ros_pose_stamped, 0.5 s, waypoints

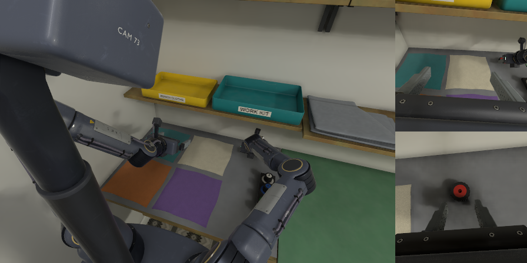R 749 -206 23, 57 -1 -82, -1 -100 0, 49. L 453 104 282, 90 -6 -44, -7 -100 0, 110. Base. Camera -117 -180 819, 74 24 -62, 32 -95 1
right_pose: {position: {x: 0.7492, y: -0.2060, z: 0.0234}, orientation: {x: 0.955, y: -0.004, z: 0.298, w: 0.002}}
right_gripper: {position: 0.0488}
left_pose: {position: {x: 0.4527, y: 0.1044, z: 0.2824}, orientation: {x: 0.848, y: -0.029, z: 0.529, w: 0.019}}
left_gripper: {position: 0.1100}
base: {forward: 0.0000, left: 0.0000, turn_left: 0.000}

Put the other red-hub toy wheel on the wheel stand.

right_pose: {position: {x: 0.7793, y: -0.2066, z: 0.0188}, orientation: {x: 0.954, y: -0.004, z: 0.300, w: 0.002}}
left_pose: {position: {x: 0.4525, y: 0.1042, z: 0.2826}, orientation: {x: 0.847, y: -0.029, z: 0.530, w: 0.019}}
